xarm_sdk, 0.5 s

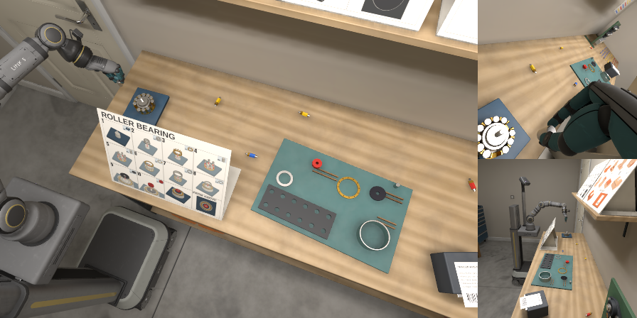R 565 -126 1087, 0 0 -100, 18 -98 0, 3, tips 13 27 105, 13 49 106, 5 37 55. Base. Camera 162 -737 1871, 32 17 -93, 35 -94 -5
arm.set_servo_cartesian([565.3, -126.0, 1087.4, -180.0, 0.2, 10.1])
arm.set_gripper_position(33)
arm.move_thumb(12.8, 27.2, 104.8)
arm.move_index(13.2, 48.7, 106.0)
arm.move_middle(5.3, 37.2, 55.1)
base.move(0.0, 0.0, 0.0)

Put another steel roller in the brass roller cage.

arm.set_servo_cartesian([566.1, -123.3, 1033.7, -179.9, 0.2, 10.1])
arm.set_gripper_position(0)
arm.move_thumb(13.6, 35.3, 101.8)
arm.move_index(14.7, 40.6, 103.1)
arm.move_middle(5.2, 37.1, 55.6)
base.move(0.0, -0.1, 0.0)
